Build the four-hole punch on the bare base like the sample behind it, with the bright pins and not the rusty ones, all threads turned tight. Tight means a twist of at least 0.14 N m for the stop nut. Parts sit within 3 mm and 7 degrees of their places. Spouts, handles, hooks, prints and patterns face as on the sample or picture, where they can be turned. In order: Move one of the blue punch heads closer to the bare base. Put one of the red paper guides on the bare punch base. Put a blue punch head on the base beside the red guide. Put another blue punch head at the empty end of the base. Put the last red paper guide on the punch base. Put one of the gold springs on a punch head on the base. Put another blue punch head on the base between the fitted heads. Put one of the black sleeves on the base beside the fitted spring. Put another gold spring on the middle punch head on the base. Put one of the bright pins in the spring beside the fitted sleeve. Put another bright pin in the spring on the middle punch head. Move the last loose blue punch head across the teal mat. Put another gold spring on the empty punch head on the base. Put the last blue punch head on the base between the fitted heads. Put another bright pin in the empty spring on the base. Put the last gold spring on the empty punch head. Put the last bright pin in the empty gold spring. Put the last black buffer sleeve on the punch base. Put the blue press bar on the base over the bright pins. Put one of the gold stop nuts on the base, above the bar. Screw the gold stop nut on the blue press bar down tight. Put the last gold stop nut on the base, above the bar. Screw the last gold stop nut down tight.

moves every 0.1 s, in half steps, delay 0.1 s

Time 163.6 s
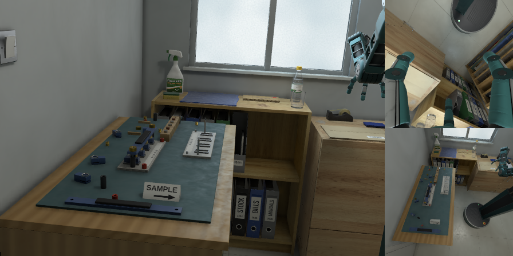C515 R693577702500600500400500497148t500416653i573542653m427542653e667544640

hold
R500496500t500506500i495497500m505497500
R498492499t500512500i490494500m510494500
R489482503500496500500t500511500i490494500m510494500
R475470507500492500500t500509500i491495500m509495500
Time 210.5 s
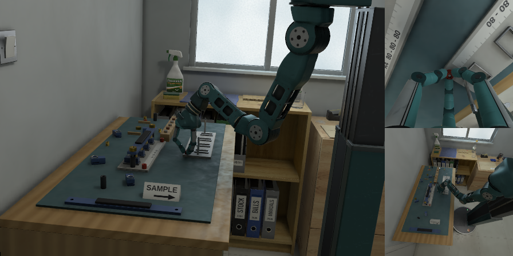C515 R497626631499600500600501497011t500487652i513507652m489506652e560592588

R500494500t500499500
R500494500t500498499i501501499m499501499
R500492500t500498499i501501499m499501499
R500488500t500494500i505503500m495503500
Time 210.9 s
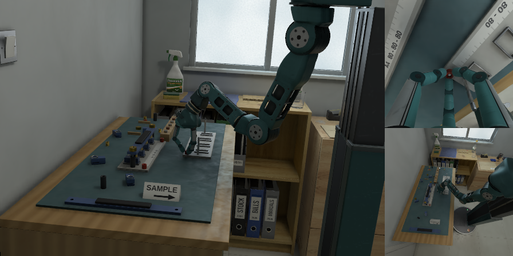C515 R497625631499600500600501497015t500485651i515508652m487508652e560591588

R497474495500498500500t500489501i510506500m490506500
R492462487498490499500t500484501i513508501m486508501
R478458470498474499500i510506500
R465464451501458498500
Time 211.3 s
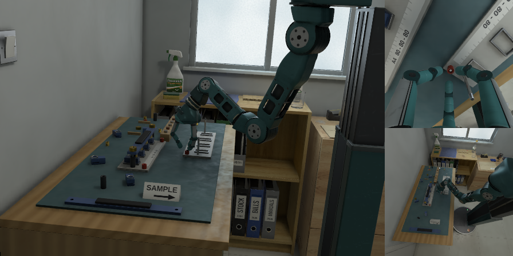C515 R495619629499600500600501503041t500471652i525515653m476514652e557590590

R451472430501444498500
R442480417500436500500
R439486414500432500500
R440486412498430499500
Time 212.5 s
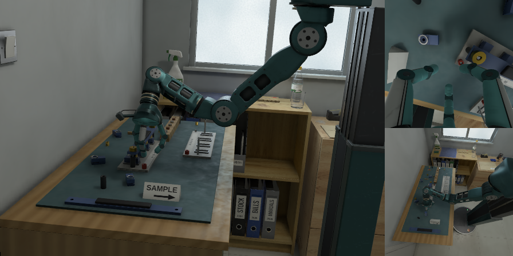C515 R460612575500600500511500599050t500467652i529517652m472516653e522571579

R459540430500454500500
R469536446500464500500
R483526467499478502500
R492514487499490502500
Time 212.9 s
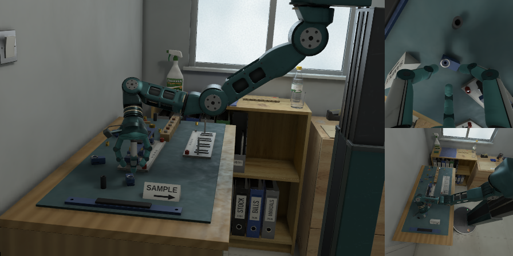C515 R452619562500600500479500598050t500467652i529517652m472516653e513562573

R499506497
hold
hold
hold
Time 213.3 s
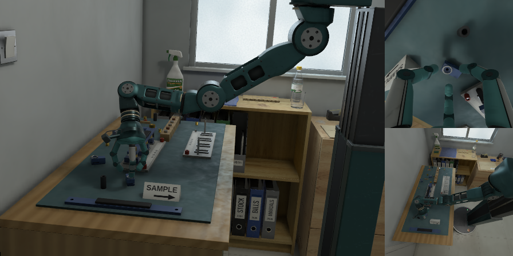C515 R451621561500600500477500597050t500467652i529517652m472516653e513561573

R502510501501498498500
R502522501
R502530501498498499500
R500532500
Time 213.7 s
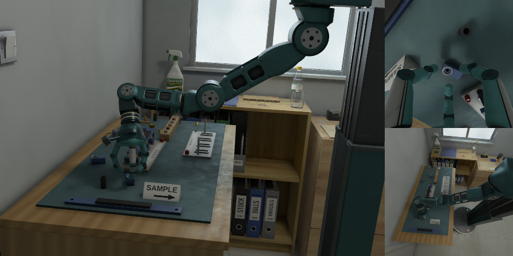C515 R452624561501600500476500597050t500467652i529517652m472516653e512560573

R500524500
R500512500
R500506500
hold
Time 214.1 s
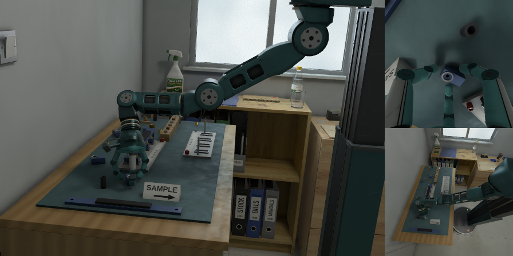C515 R452628561501600499476501597050t500467652i529517652m472516653e512559573

hold
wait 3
R499500497
hold
hold
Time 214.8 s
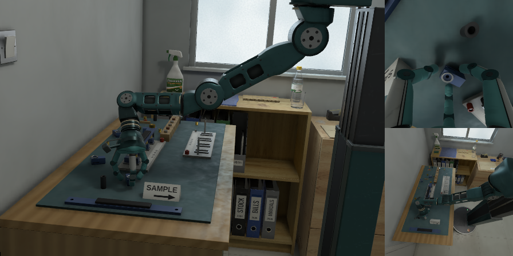C515 R451628561500600499476501597050t500467652i529517652m472516653e511559573

hold
Rt500505500i496498500m505497500
hold
Rt500505500i496498500
Rt500505500i496498500m505497500
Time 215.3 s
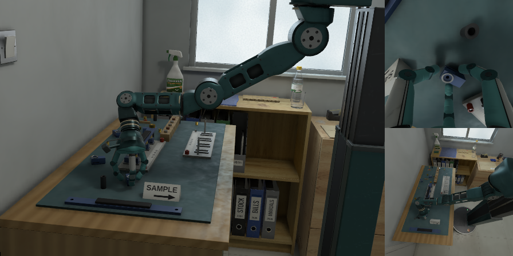C515 R451628561500600499476501597042t500471652i526515652m476514653e511559573

Rt500505500i496498500m505497500
Rt500505500i496498500m505497500
Rt500505500i496498500m505497500
Rt500499500i496498500m505497500
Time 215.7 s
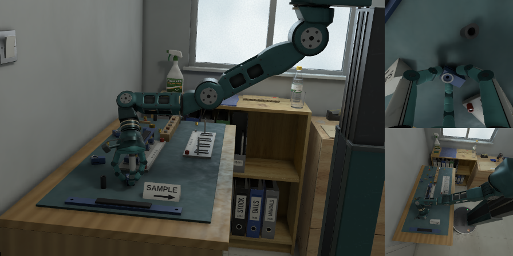C515 R451628561500600499476501597031t500477652i522513652m481511653e511559573

Rt500499500i496498500m501500499
Rt500501500i499500500m502499499
R498500499t500506498i496498498m506496497
Rm507496497
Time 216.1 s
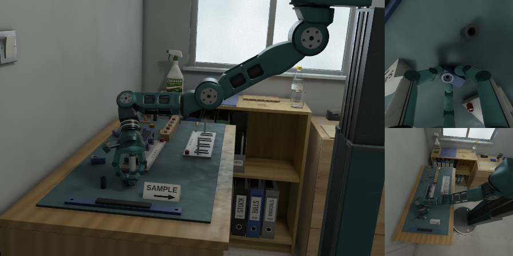C515 R451628561501600499476501597028t500477653i520511652m482511653e511559573

Ri496497498
hold
Rt500503499i495497498
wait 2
R500494500
R502488501
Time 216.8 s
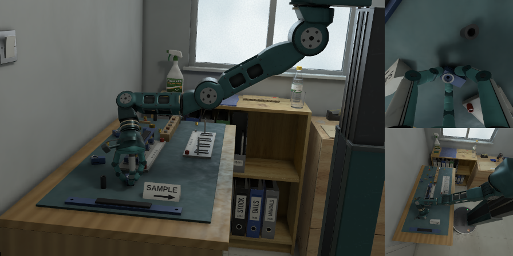C515 R451628561501600499476501597027t500478652i520511652m483510653e511559573

R503476505500502500500
R507462511502506501500
R518450529501516503500
R532446546499528502500t500503499i494497498m507497497
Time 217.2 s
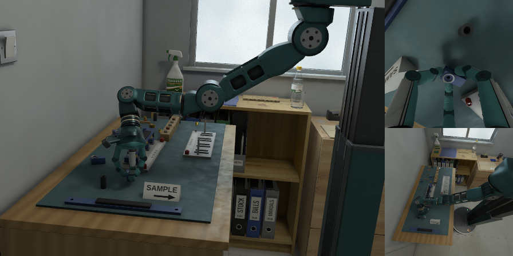C515 R452623562500600500478500597026t500479652i520511652m483510653e513562573

R543448564499540502500t500504499i493497497m508497497
R550452574499546504500i493496497m509496497
R556460581499552504500m509497497
R556468583499554502500m509497496
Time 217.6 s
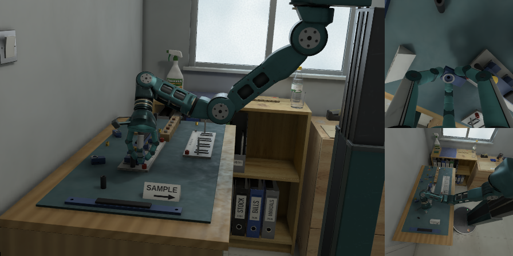C515 R462612576497600499509501600026t500479652i519511652m483510653e528576581

R558476583500556500500m509497496
R560484584501558498500i492497497m509497496
R562488584501560498500i492497497m509497496
R562488584499560497500i492497497m509497496
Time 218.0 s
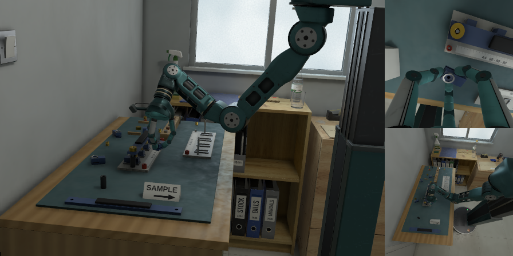C515 R474607594497600500550501587026t500479652i519511652m483510653e539583587

R563488585499560497500i492497497m509498496
R564488583501562498500i492497497m509498496
R564488583501564498500i492497497m509498496
R564490583501564498500i492497497m509498496
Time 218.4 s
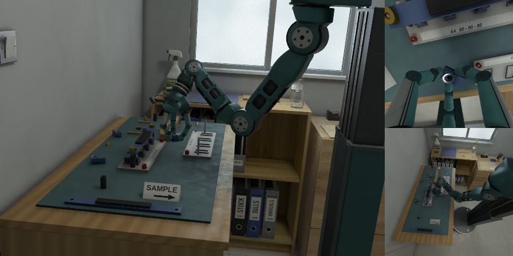C515 R488605612498600500583502555026t500479652i519511652m483510653e549586592

R566492584499564497500i492497497m509498497
R567494582498564499500i492497497m509498497
R561504574500558500500i492497497m509498497
R554520563501550498500i492497497m510498496
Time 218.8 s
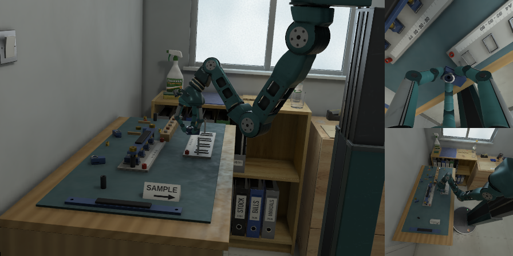C515 R501603628498600499599502516026t500479652i519511652m483510653e555588595

R537540543501536498500i492497497m510498496
R519558525501522498500i492497497m510498496
R508564509i492497497m510498496
R504560501i492497497m510498496
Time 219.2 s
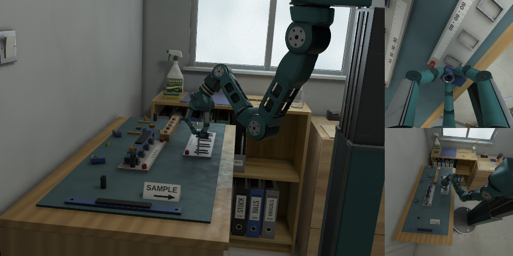C515 R509611638499600499599501488026t500479652i519511652m483510653e562590594

R500540500i492497497m510498496
R500520500i492497497m510498496
R500506500i492497497m510498496
Ri492497497m510498496
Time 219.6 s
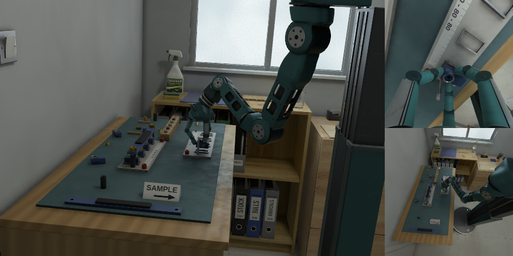C515 R510621639499600499599501487026t500479652i519511652m483510653e564592590

Ri492498497m510498496
Ri492498497m510498496
Ri492498497m510498496
Ri492498497m510498496
Ri492498497m510498496
Ri492498497m510498496
Ri492498497m510498496
R496498499499502497500i492498497m510498496
R496496499495504494500i492498497m510498496
R496496501495504494500t500503499i492498497m510498496
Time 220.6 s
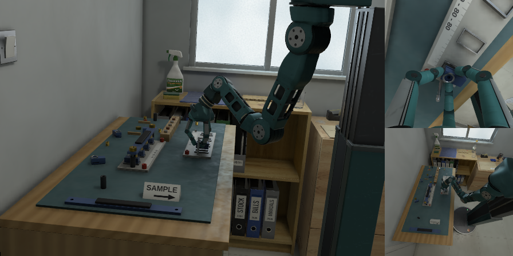C515 R509621639500600499599500486026t500479652i519511652m483510653e563592591

R497498501i492498497m510498496
R500510500i492498497m510498496
R501522498i492498497m510498496
R501522498i492498497m510498496
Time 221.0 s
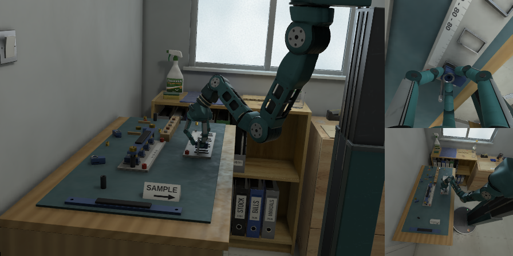C515 R509622639502600497599497485026t500479652i519511652m483510653e563592591

R500514500500500500500i492498497m510498496
Ri492498497m510498496
Ri492499497m510498496
Ri492499497m510498496
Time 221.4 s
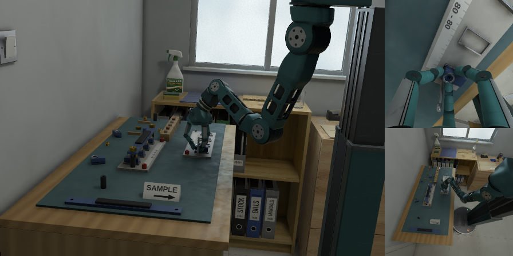C515 R509625639502600497599497485025t500479652i519511652m483510653e564592590

Ri492499497m510498496
Ri492499497m510498496
Ri492499497m510498496
Ri492499497m510498496
Ri492499497m510498496
R500500500t500502499i494499498m507498497
Rt500501500i498500499m502499499
R500498500t500499500i501500500m499500500
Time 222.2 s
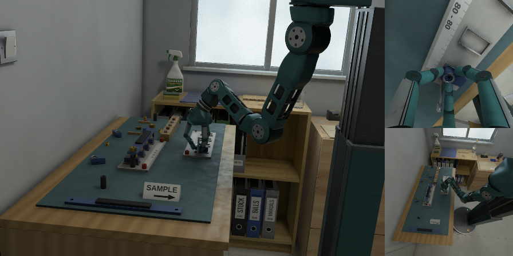C515 R509625639502600497599497485026t500479652i520511652m483510653e564592590

R500496500t500498500i501501500m499501500
R500494500t500498500i501501500m499501500
R500492500t500497500i502501500m498501500
R500488500t500494500i505503500m494503500
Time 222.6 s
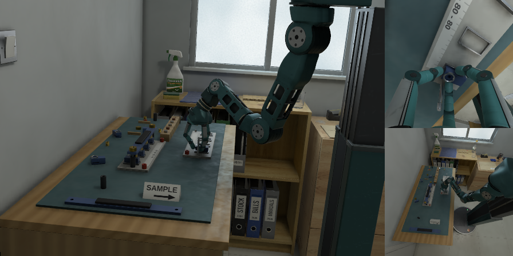C515 R509624639502600497599497485030t500477652i521512652m481511653e563592591

R500472500t500490500i508505500m490506500
R500454500i506504500
R497440501
R494430505
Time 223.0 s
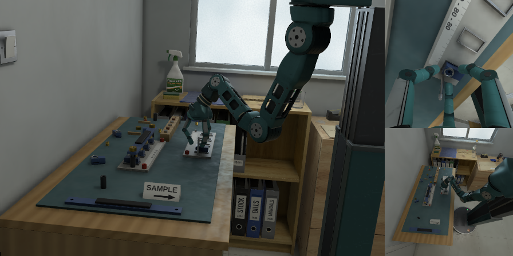C515 R509617639502600497599497485049t500467652i528516652m472516653e561590594

R485424514
R475422526500500500500
R464422535
R455422543502500501500
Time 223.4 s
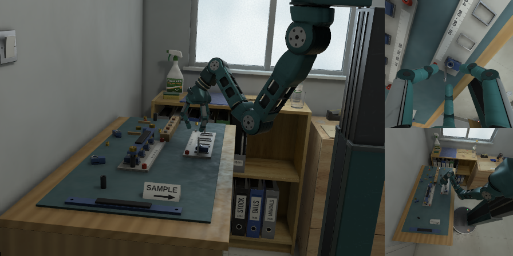C515 R505601643502600497599498485051t500467652i529517653m471517653e552583604

R452422546
R450424547501500503500
R447426548501500503500
R449430549
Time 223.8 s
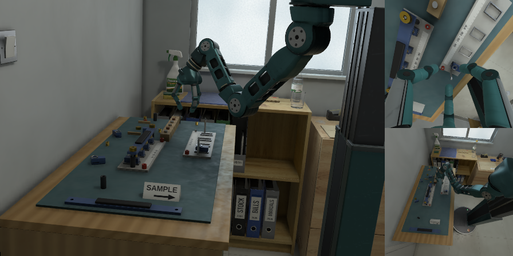C515 R494584653501600498599499485051t500467652i529517653m471517653e541569615

R452438546504500501500
R458450539
R473468527
R485484514501500503500
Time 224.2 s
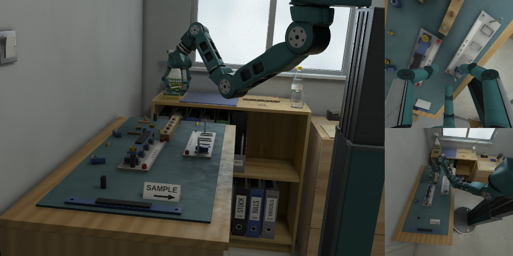C515 R485572662501600499599499485051t500467652i529517653m471517653e534556622

R494494505
hold
hold
hold
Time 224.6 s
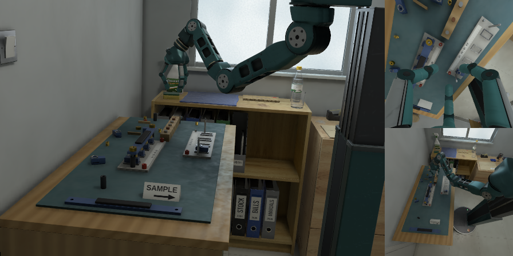C515 R483571663500600500599500485051t500467652i529517653m471517653e534556622

R500502500
R502506501
R502516501e500516500
R500528500e500530500
R500540500e500540500
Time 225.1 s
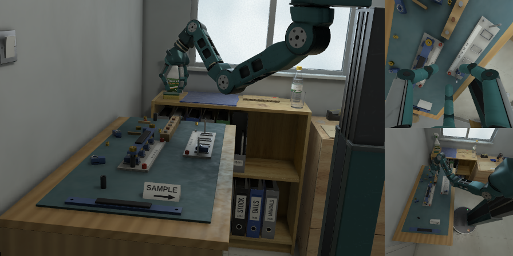C515 R484573663500600500599500485051t500467652i529517653m471517653e534559622

R498548499e501544498
R500552500e501548496
R500546500e501544498
R500540500e500540500
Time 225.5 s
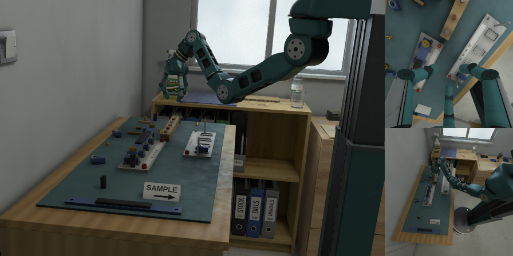C515 R484584663500600500599500485051t500467652i529517653m471517653e535569622

R500536500e500538500
R500538500e500540500
R500542500e500542500
R500540500e500540500
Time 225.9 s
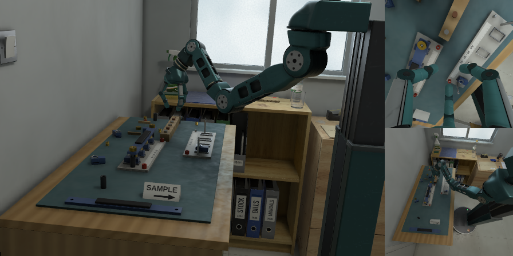C515 R484592663500600500599500485051t500467652i529517653m471517653e535577622

R501540498e500540500
R501540498e500540500
R500538500e500540500
R500538500e499540502
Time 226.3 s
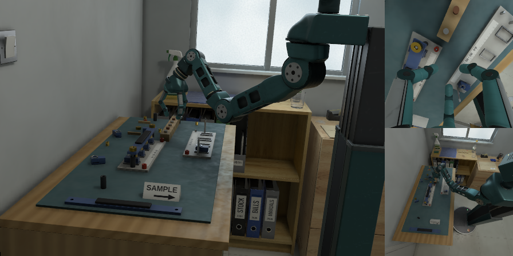C515 R484601663500600500599500485051t500467652i529517653m471517653e535586622

R500540500e499542502
R500544500e500544500
R500542500e500542500
R500538500e500540500
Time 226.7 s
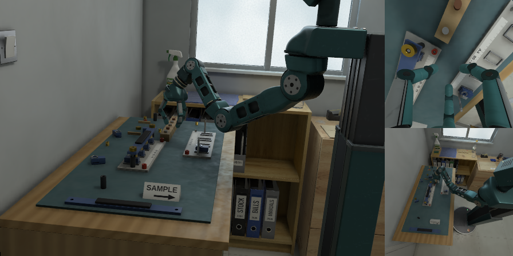C515 R484610663500600500599500485051t500467652i529517653m471517653e535595622

R500530500e497534503
R500518500e497524503
hold
hold
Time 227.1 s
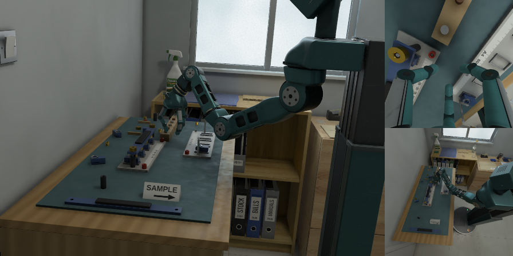C515 R484615663500600500599500485051t500467652i529517653m471517653e534600623

hold
hold
hold
R500498500
R497490497
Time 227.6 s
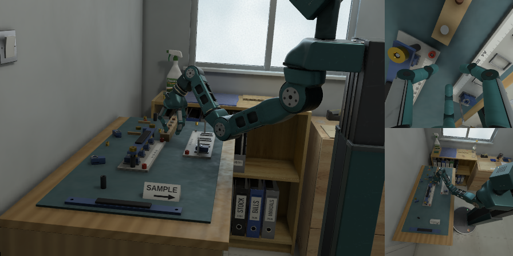C515 R484615663500600500599500485051t500467652i529517653m471517653e534600623

R487478489
R473470479500498500500
R453468462
R435472448501496503500
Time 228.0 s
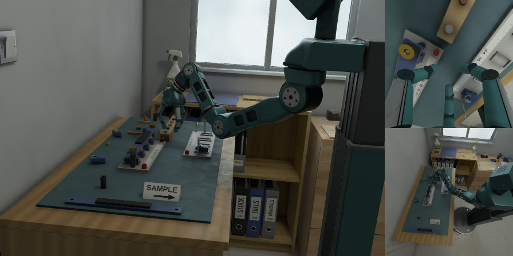C515 R480610660500600500599500486051t500467652i529517653m471517653e530596621

R423480438501496503500
R420484435499496502500
R419490432499496502500
R419496432501496504500
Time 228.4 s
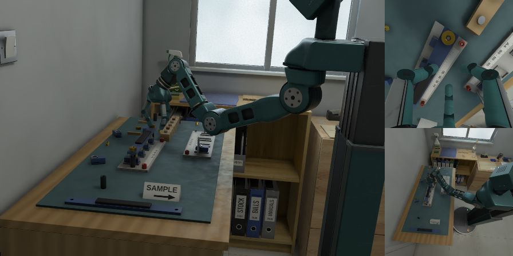C515 R463606647499600500599501488051t500467652i529517653m471517653e520591613

R419502432501496504500
R419504432
R421512431501498503500
R421522431501498504500
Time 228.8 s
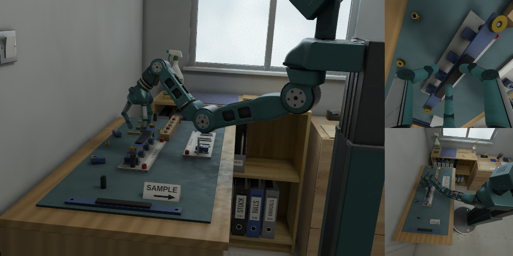C515 R446606632497600500600503491051t500467652i529517653m471517653e511587604

R422532434
R424534434501498504500
R427536433
R430536436
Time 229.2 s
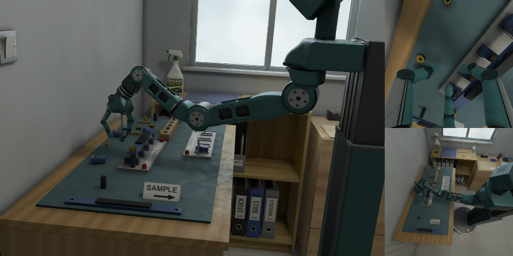C515 R429613618495600500600505492051t500467652i529517653m471517653e505582594

R440534445
R451530457501500504500
R469520473
R485512489
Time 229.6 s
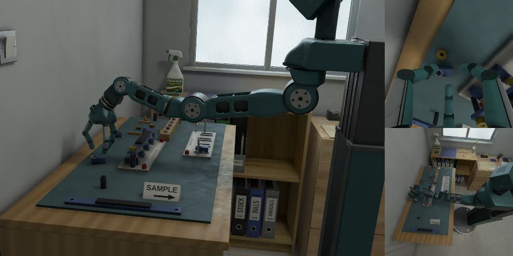C515 R417620607494600501600506492051t500467652i529517653m471517653e501572588

hold
R500502500
hold
hold
